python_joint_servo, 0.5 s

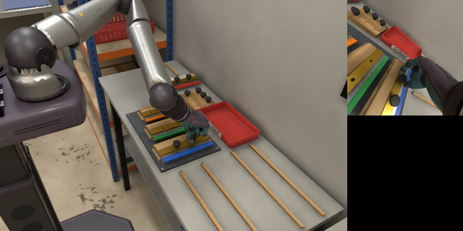R joints -27 82 -56 120 142 67 -114, 465 -117 904, 0 0 -100, 100 0 0, 2, tips 0 35 125, 30 58 125, 6 45 69, -10 42 61, -22 40 56. Torso joints 839. Base. Camera 76 -731 1552, 36 71 -61, 89 -46 0
arm.servo_j([-0.479, 1.435, -0.984, 2.098, 2.478, 1.161, -1.985])
arm.gripper.move(0.002)
arm.move_thumb(0.000, 0.035, 0.125)
arm.move_index(0.030, 0.058, 0.125)
arm.move_middle(0.006, 0.045, 0.069)
arm.move_ring(-0.010, 0.042, 0.061)
arm.move_little(-0.022, 0.040, 0.056)
torso.move(0.839)
base.move(0.000, 0.000, 0.000)

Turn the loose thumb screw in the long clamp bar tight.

arm.gripper.move(0.000)
arm.move_thumb(0.013, 0.042, 0.123)
arm.move_index(0.021, 0.050, 0.122)
arm.move_middle(0.006, 0.045, 0.068)
arm.move_little(-0.022, 0.040, 0.057)
